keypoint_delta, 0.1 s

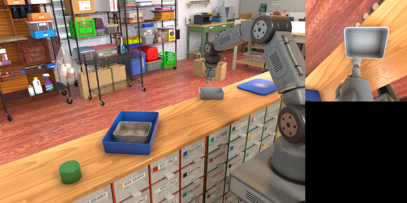R 276 418 1193, -6 98 18, 99 4 12, 40. Camera 510, -2 39 92, 100 4 0

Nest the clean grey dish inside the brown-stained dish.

R518516537510507470510503470
